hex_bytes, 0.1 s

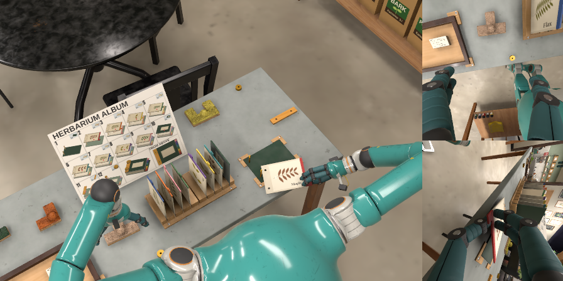R 288 1588 880, -88 45 -13, -44 -89 -14, 0, tips 0 -7 145, 12 8 146, -12 9 146. L -305 1377 607, -1 100 -1, 95 1 32, 126, tips 0 75 145, 12 -74 147, -12 -74 147. Base. Camera 1620, -2 83 56, 100 3 0

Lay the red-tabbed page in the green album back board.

7F68A37BE800800800FFF800800800800800800800800800800800800800800800000800800800800800800800800800800800800
